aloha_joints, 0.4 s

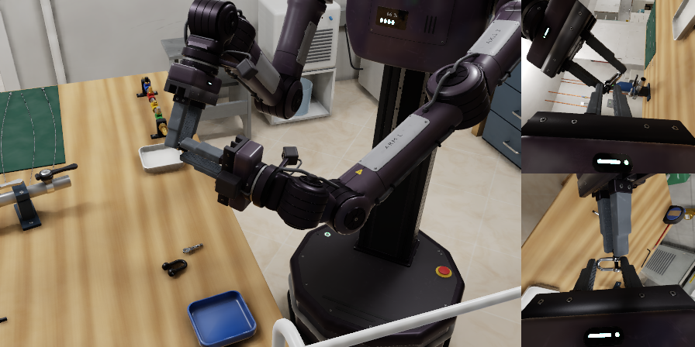R joints 28 2 1 110 3 -104 82, 604 -254 159, 55 -3 -83, 83 6 55, 39. L joints 68 -12 -110 17 50 53 -156, 620 -225 157, -3 -99 14, 0 -14 -99, 16. Torso joints 653. Camera 1267 219 665, -73 -36 -58, -44 90 1
[1.187, -0.210, -1.929, 0.305, 0.867, 0.925, -2.730, 0.14, 0.495, 0.043, 0.026, 1.919, 0.052, -1.823, 1.436, 0.35, 0.653]

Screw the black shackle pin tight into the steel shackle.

[1.227, -0.084, -1.816, 0.562, 0.610, 0.900, -2.106, 0.14, 0.495, 0.043, 0.026, 1.919, 0.052, -1.823, 1.436, 0.00, 0.653]
